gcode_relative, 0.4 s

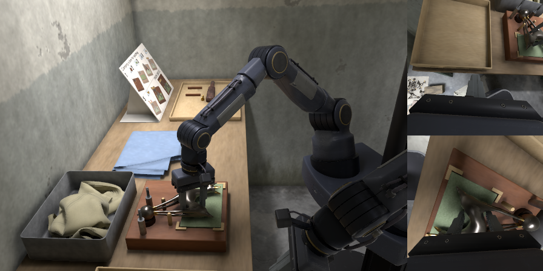R 599 -70 72, 8 2 -100, 99 13 9, 50. L 530 277 157, 41 -33 -85, -45 -88 13, 0. Base. Camera 793 685 731, -26 -83 -49, -94 32 -5

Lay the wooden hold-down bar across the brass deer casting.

T1 G91 G1 X-5.2 Y-2.0 Z40.5 A0.7 B-0.5 C-2.3 S50.1
T2 G91 G1 X7.7 Y-18.1 Z24.8 A-1.4 B0.9 C2.5 S0.0
